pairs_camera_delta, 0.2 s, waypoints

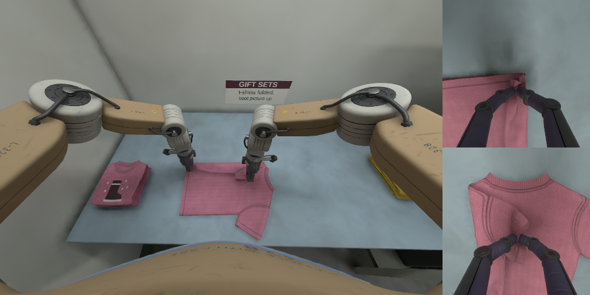R 118 120 642, 0 61 79, 0 79 -61, 0, tips 0 -6 146, 0 10 146. L -138 81 682, 0 50 87, 0 -87 50, 0, tips 0 8 146, 0 -8 147. Base. Head 0 52. Camera 620, 0 -61 -79

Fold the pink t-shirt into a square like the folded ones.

R: position x=-1 y=-1 z=+1 rotation rx=+0.6 ry=+0.0 rz=+0.0 grip=+6 thumb thumb_x=+0 thumb_y=-13 thumb_z=-1 index index_x=+0 index_y=+7 index_z=-1 | L: position x=+0 y=-1 z=+1 rotation rx=-1.4 ry=+0.0 rz=+0.0 grip=+4 thumb thumb_x=+0 thumb_y=+10 thumb_z=-1 index index_x=+0 index_y=-8 index_z=-2 | base forward=+1 left=+0 turn_left=+0.0
